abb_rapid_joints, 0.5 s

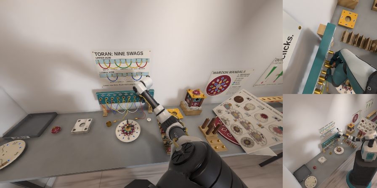R joints 28 41 89 32 -102 142, 523 -513 208, 70 23 -68, -49 -54 -68, 6, tips 17 31 107, 18 60 108, 6 45 64, -10 43 56, -22 42 51. Torso joints 417. Base. Head -45 35. Camera 57 -68 717, 58 -58 -58, -71 -71 0
MoveAbsJ [28.5,41.2,88.7,32.5,-101.7,142.4], vmax, fine, tool0;
g_MoveTo 6.1;
Set_thumb [17.5,31.2,106.5];
Set_index [18.4,59.8,107.9];
Set_middle [6.5,44.7,63.7];
Set_ring [-10.3,42.8,56.0];
Set_little [-22.1,42.0,51.1];
Set_torso [417.5];
Set_base [0.0,0.0,0.0];
Set_head [-44.9,35.0];

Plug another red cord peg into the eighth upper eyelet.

MoveAbsJ [24.8,42.3,93.8,34.3,-102.3,145.7], vmax, fine, tool0;
g_MoveTo 5.8;
Set_thumb [17.7,31.6,107.0];
Set_index [18.4,61.6,107.8];
Set_middle [6.5,43.5,72.3];
Set_ring [-10.2,41.0,61.5];
Set_little [-21.3,40.2,55.8];
Set_base [-0.1,0.0,0.0];
